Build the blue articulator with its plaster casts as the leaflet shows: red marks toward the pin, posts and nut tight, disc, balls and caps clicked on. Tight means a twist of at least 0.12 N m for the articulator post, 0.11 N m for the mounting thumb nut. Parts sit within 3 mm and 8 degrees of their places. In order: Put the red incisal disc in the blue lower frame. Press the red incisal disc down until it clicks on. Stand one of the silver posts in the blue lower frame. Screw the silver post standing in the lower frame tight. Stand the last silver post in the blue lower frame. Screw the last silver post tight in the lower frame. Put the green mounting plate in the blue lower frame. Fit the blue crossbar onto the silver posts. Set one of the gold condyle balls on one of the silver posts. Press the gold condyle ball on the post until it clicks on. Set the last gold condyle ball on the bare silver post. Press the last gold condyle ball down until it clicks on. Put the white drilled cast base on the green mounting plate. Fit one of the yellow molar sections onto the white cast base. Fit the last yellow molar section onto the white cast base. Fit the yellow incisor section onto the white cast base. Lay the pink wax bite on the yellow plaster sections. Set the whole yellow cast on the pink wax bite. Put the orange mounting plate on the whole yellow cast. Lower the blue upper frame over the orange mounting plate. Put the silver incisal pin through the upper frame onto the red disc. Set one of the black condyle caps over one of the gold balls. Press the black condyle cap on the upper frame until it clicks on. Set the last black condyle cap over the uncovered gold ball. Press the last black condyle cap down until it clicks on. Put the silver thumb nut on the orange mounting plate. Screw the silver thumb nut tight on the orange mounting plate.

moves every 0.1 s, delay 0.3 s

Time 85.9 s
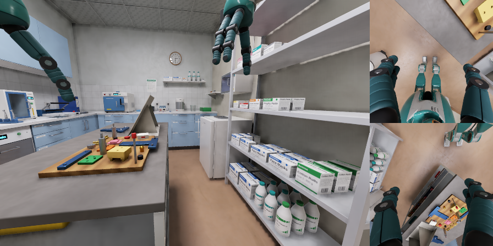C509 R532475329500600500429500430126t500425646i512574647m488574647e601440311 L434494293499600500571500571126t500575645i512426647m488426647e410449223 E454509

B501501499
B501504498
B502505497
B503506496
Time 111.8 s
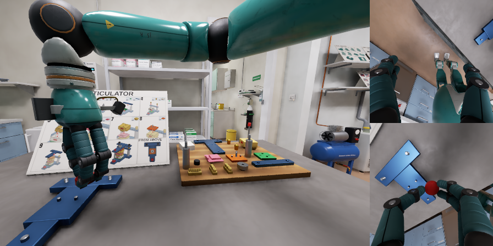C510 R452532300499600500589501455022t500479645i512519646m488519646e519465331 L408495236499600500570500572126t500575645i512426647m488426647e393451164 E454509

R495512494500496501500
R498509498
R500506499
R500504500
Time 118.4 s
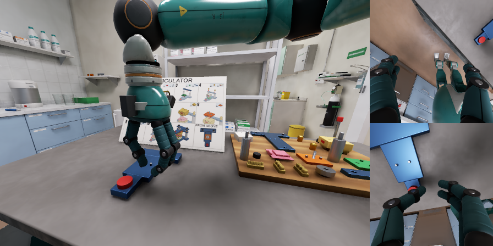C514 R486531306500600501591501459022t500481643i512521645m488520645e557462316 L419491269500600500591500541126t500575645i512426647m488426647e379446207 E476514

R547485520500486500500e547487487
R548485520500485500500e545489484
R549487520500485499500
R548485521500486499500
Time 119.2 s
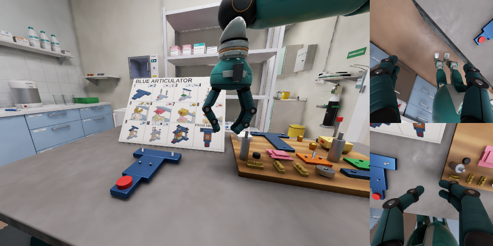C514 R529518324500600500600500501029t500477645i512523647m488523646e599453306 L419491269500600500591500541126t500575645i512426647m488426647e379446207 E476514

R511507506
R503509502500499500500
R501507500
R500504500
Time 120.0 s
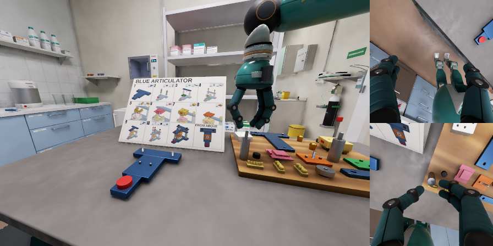C514 R543518330501600501599499516029t500477645i512523647m488523646e610453298 L419491269500600500591500541126t500575645i512426647m488426647e379446207 E476514

hold
R500505501t500502500i500499500
R501511501t500505499i500496499m500497500
R501518501t500501500i500499500m500499500
R500523500t500504499i500497499m500497499
R500520500t500499500i500500501m500499500e499504502
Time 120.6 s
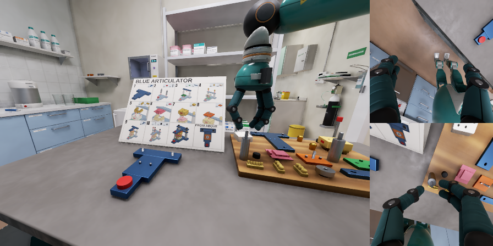C514 R543520331501600501599499516027t500478645i512522647m488523646e610453298 L419491269500600500591500541126t500575645i512426647m488426647e379446207 E476514

R500515500e499500501
R500508500e499501501
R500505500
hold
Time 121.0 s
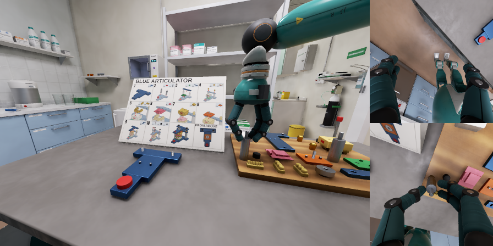C514 R543528331501600501599499516023t500480645i512520647m488520646e610455299 L419491269500600500591500541126t500575645i512426647m488426647e379446207 E476514

hold
hold
hold
Rt500504500i500494499m500496500
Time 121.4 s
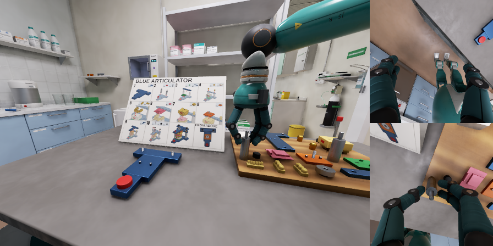C515 R543532332501600501599499516024t500479645i512521647m488520646e609458301 L419493270500600500591500541126t500575645i512426647m488426647e379448209 E476514

hold
Ri500494500m500496501
Rt500504500i500495500m500496500
Ri500495500m500495500
Rt500499501i500499500m500494500
Rt500503499i500497499m500497499
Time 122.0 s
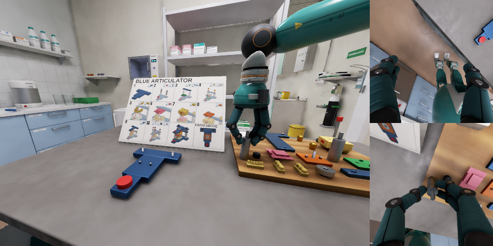C514 R543530331501600501599499516017t500482645i512516647m488517646e609456300 L419491269500600500591500541126t500575645i512426647m488426647e379446207 E476514

Rt500508497i500494498m500496498
Rt500511495i500493497m500495497
Rt500510496
Ri500492497m500493497
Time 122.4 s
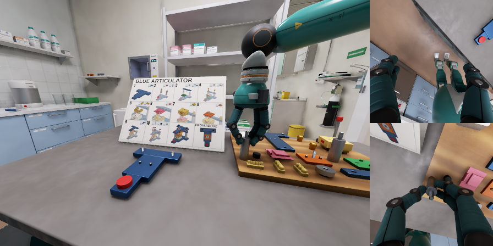C514 R543530331501600501599499516015t500482646i512513647m488514647e609456300 L419491269500600500591500541126t500575645i512426647m488426647e379446207 E476514

Rt500509497m500492497
hold
hold
R500497500t500510496
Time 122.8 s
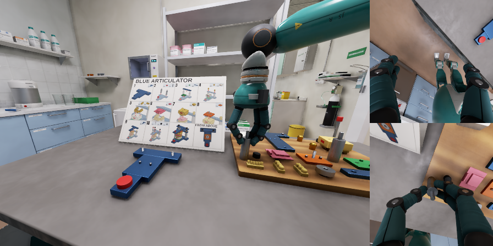C515 R543532332501600501599499516012t500484645i512513647m488514646e609458301 L419493270500600500591500541126t500575645i512426647m488426647e379448209 E476514

R499493500i500492497
R496486501t500511496m500492497
R490482501500499500500
R480485503500492500500
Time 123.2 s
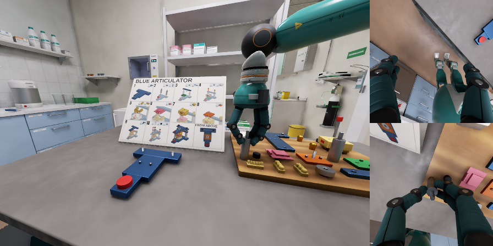C515 R543532332501600501599499516012t500484645i512513647m488514646e609458301 L419493270500600500591500541126t500575645i512426647m488426647e379448209 E476514

R470491505499485500500
R460495506499481500500
R454497507500479500500
R452498507500479500500
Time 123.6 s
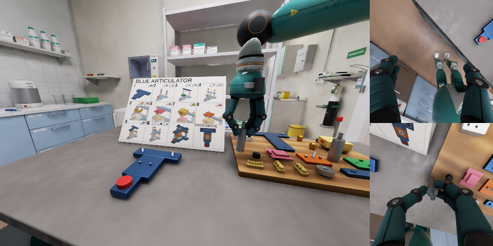C514 R538523331501600501598499521012t500484645i512513647m488514646e606454302 L419491269499600500591500541126t500575645i512426647m488426647e379446207 E476514

R452498507500480501500e457503517
R452498507500480501500e456502513
R452498507501479500500
R451498507501479500500
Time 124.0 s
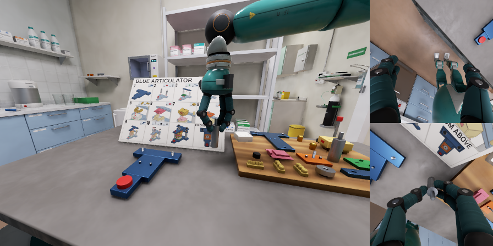C515 R519524335501600500587499550012t500484645i512513647m488514646e590460312 L419493270499600500591500541126t500575645i512426647m488426647e379448209 E476514

R452500507501480500500
R452498507502480501500
R452497507502480501500
R453498507501480500500
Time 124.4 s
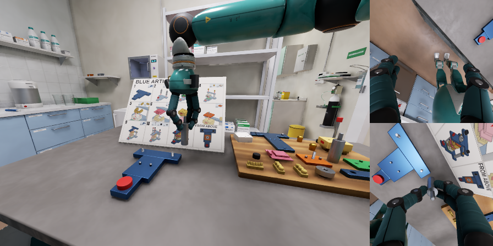C514 R497521337501600500567500574012t500484645i512513647m488514646e569460316 L419491269500600500591500541126t500575645i512426647m488426647e379446207 E476514

R456499507501480500500
R467504505502486500500
R481509503502492500500
R493510501
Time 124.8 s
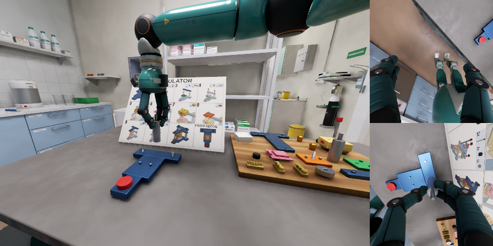C514 R476520340501600501541499591012t500484645i512513647m488514646e546462315 L419491269499600500591501541126t500575645i512426647m488426647e379446207 E476514

R498508501
R500506500500500501500
hold
hold
